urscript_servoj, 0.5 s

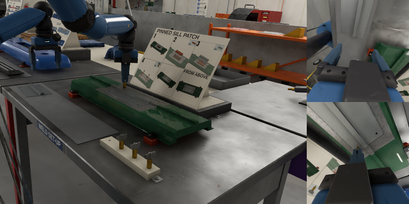R joints -28 38 53 0 -91 146, 581 50 101, 0 0 -100, -88 48 0, 3. L joints 14 -13 125 0 -113 77, 336 279 127, 0 0 -100, 100 2 0, 94. Torso joints 822. Base. Camera -79 -892 399, 63 71 -32, 76 -64 7
servoj([-0.4868, 0.6563, 0.9238, -0.0003, -1.5839, 2.5536]) # right
rq_move(248) # right
servoj([0.2399, -0.2199, 2.1893, -0.0023, -1.9681, 1.3468]) # left
rq_move(0) # left
set_torso([0.822])
set_base([0.000, 0.000, 0.0000])

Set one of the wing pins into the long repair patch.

servoj([-0.4862, 0.6604, 0.9138, -0.0003, -1.5774, 2.5585]) # right
rq_move(180) # right
set_base([0.000, 0.000, 0.0002])
